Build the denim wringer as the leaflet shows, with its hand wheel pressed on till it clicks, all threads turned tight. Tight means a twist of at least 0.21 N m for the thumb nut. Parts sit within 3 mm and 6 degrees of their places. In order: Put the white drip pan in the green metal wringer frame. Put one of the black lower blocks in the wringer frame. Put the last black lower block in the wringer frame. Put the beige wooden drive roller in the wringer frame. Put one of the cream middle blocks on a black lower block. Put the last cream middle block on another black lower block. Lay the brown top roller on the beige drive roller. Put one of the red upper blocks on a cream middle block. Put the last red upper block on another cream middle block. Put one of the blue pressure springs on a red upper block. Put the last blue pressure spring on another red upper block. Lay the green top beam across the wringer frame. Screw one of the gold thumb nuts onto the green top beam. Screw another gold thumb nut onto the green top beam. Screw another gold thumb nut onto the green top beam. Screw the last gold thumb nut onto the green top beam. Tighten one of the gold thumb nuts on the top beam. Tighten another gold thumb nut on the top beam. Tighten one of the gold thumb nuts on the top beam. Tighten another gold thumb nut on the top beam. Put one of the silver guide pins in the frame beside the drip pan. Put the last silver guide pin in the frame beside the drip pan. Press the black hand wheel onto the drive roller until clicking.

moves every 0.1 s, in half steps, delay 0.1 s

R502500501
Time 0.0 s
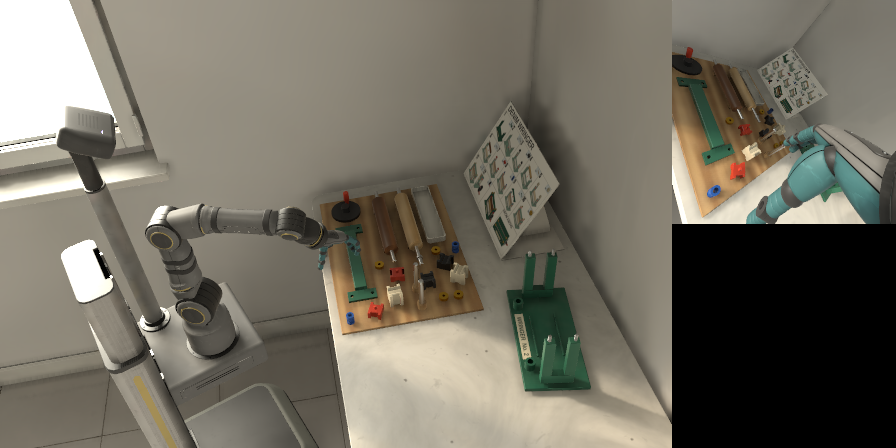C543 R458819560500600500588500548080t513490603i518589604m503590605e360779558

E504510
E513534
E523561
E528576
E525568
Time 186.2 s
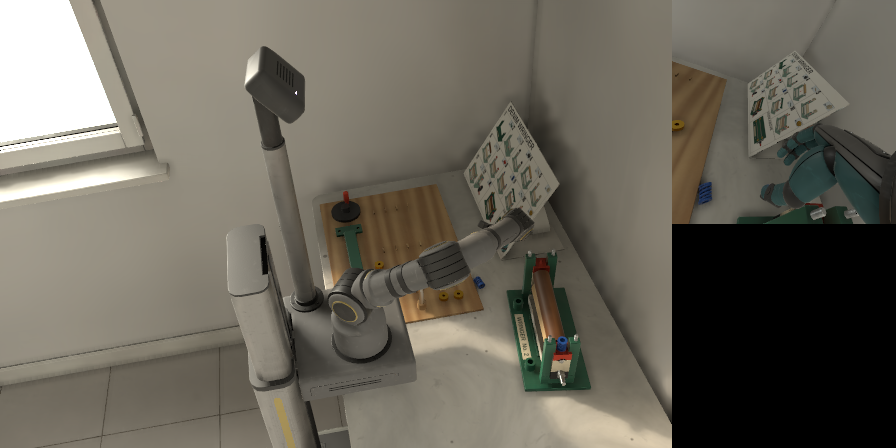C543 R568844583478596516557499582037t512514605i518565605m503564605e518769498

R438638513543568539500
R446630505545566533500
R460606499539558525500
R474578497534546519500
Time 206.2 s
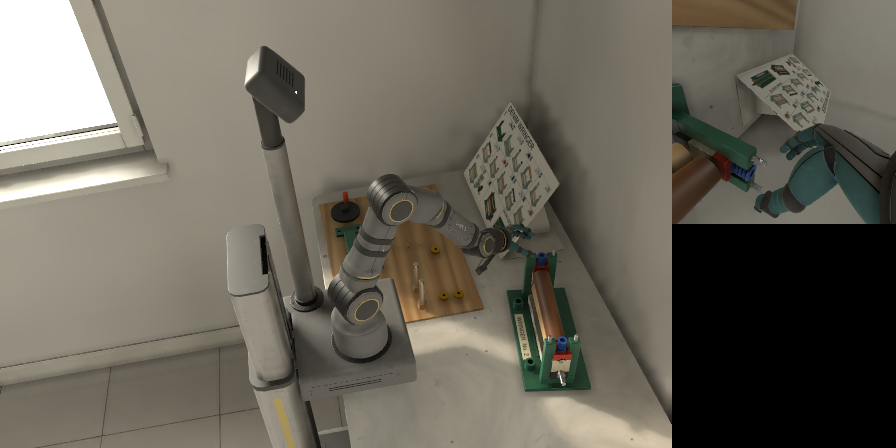C543 R580835573583556495504504600058t513504604i517575606m503574606e493748529

R351518530497454528500m500501500
R349528538495450530500
R351536544493446532500
R353540550491444532500
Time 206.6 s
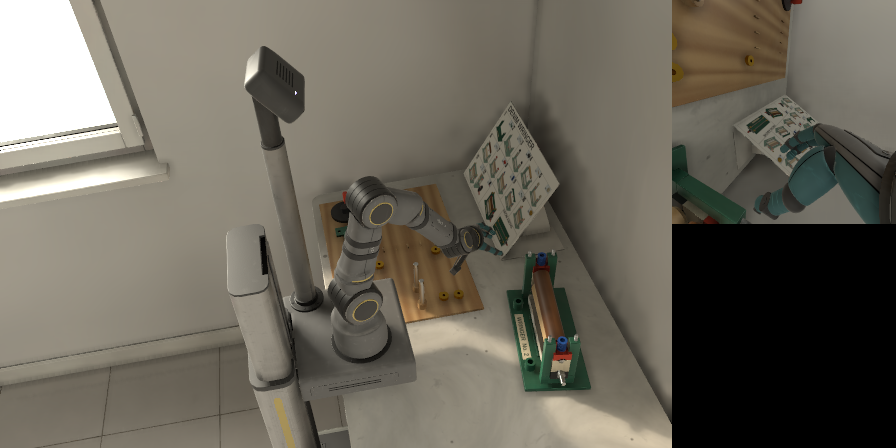C543 R557837578574566512481504598060t513503604i517575606m503575605e483744524

R357542557489442532500
R359546561485442532500
R360546565483440532500
R362546567479438530500
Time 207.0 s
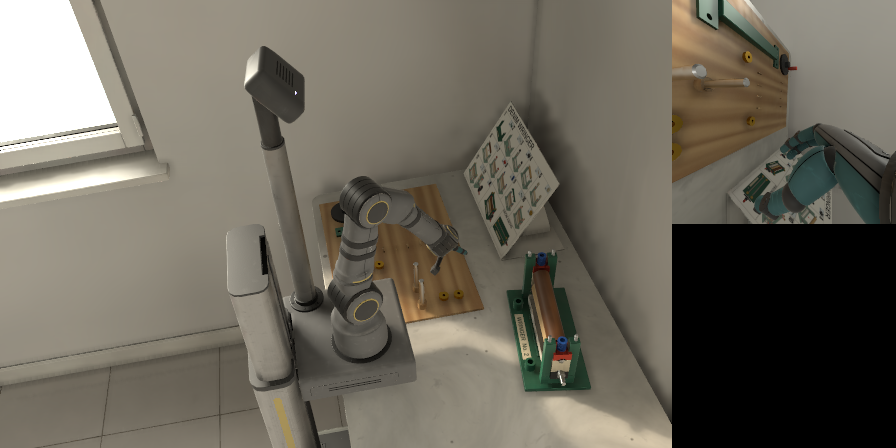C543 R533844588556578528451503587060t513503604i517575606m503575605e481744524

R362546569477438527500
R364546571473436525500
R364546573471436525500
R366546573469434523500
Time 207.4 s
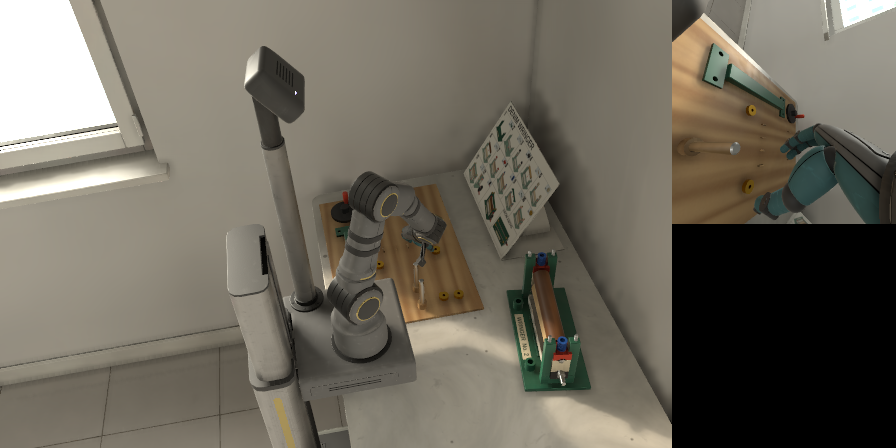C543 R510851599532589533424503565060t513503604i517575606m503575605e486746531

R364548571468434519500e520550602
R364550569466434515500
R364554565464432513500
R371560557464434509500
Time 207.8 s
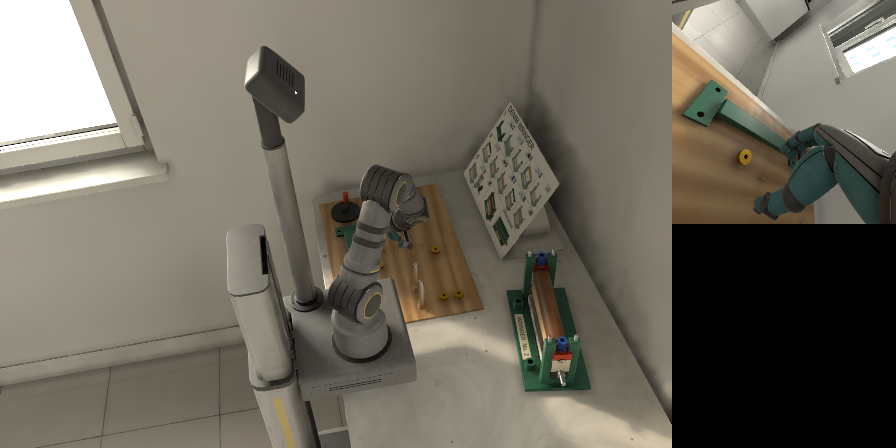C543 R488859611510597524406502533060t513503604i517575606m503575605e491753546

R385564545464436505500
R413560530470448501500
R446552517478460499500
R474534507488476500500
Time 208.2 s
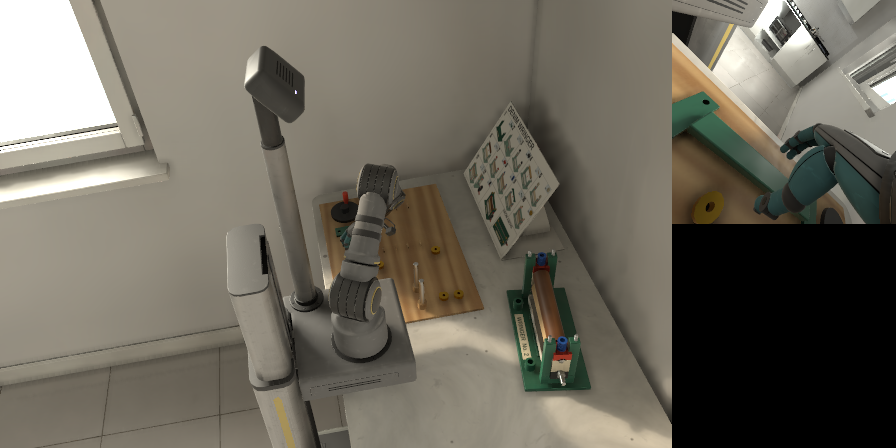C543 R468870619501600506400501497060t513503604i517575606m503575605e487767565

hold
hold
hold
hold
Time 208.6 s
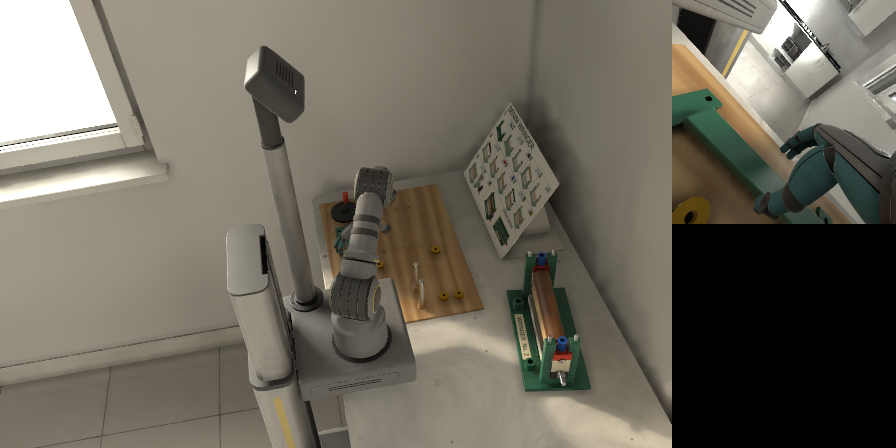C543 R464874620501600500401501487060t513503604i517575606m503575605e485773570

R504514500t500506500i501497500m500495500
R504528500500500502500
R506536500i500497500m500495500e496528518
R504534500t500505500i500496500m500495500e492524516
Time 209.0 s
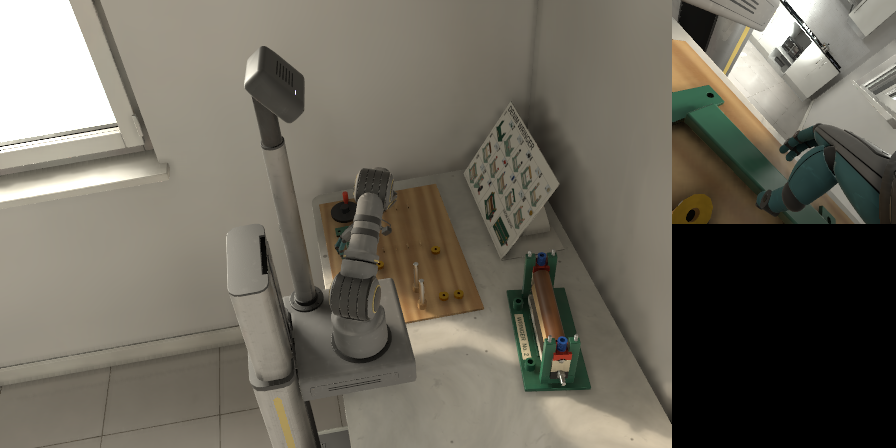C543 R465877620500600500401500487052t513507604i518573606m503571606e485774571

R502530500t500505500m500495500e488520514
R502526500i500496500m500495500e490518512
Rt500504500i500496500m500494500
R502508498t500504500i500496500m500494500
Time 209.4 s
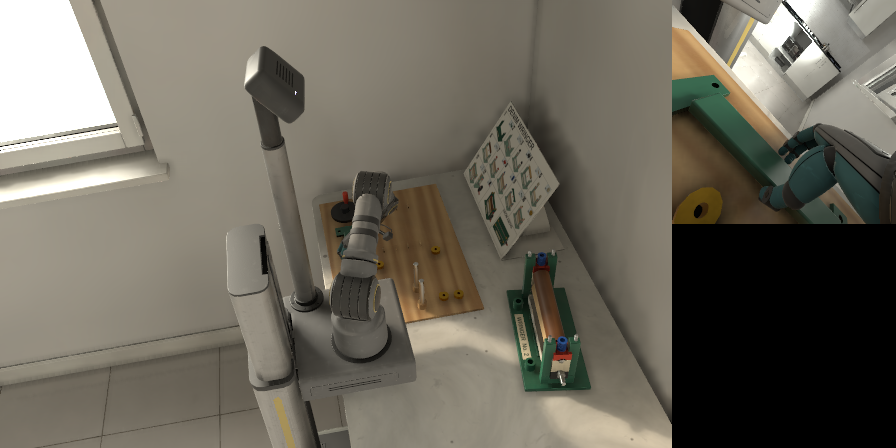C543 R465882620500600500401500487042t513512604i518569606m503566606e484778573

Rt500504500i500495500m500494500
Rt500504500i500495500m500499500
Rt500504500i500494500
Rt500499500i500494500
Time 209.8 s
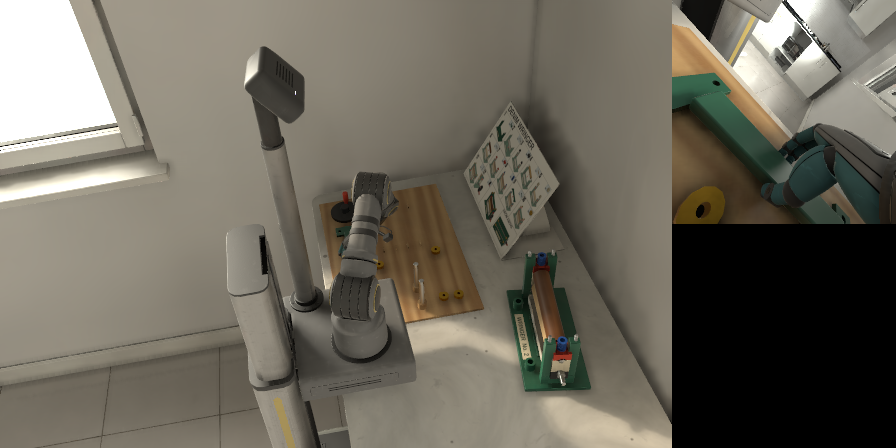C543 R465882620500600500401500487035t513515605i518564606m503562606e484778574

Rt500501500i500498500m500498500
Rt501513497i500491498m500494498
Rt502527493i499484495m500490497
Rt503534488i499479493m501488496
hold
Rt503534487i500478493m501487496
hold
R500496498
R500486498
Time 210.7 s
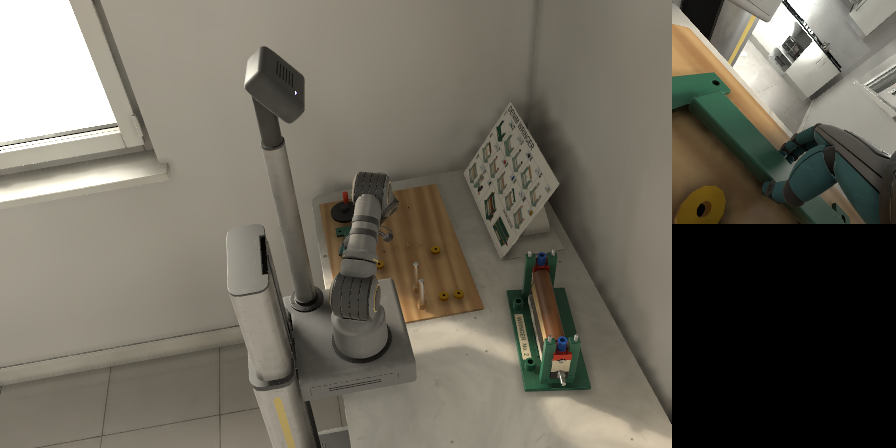C543 R465882620500600500401500487030t513518604i519560605m504560605e484778574

R500470498
R510452496500508500500
R526442493500524500500
R556428487500544500500
